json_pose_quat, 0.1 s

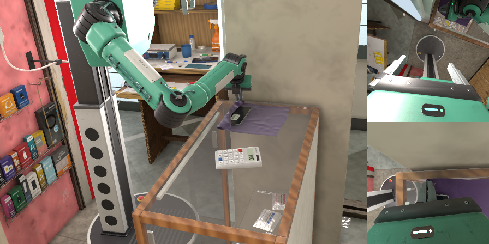R 508 56 39, 0 49 -87, 100 -1 -1, 2. L 314 108 402, 0 0 -100, 0 -100 0, 110. Camera 737 -1500 723, -27 86 -44, 96 25 -10
{"right": {"position": [0.508, 0.056, 0.039], "rotation": [0.182, -0.686, -0.681, -0.180], "gripper": 0.002}, "left": {"position": [0.314, 0.108, 0.402], "rotation": [0.000, -1.000, -0.001, 0.000], "gripper": 0.110}}

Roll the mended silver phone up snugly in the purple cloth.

{"right": {"position": [0.525, 0.054, 0.024], "rotation": [0.163, -0.733, -0.633, -0.187], "gripper": 0.004}, "left": {"position": [0.314, 0.109, 0.402]}}
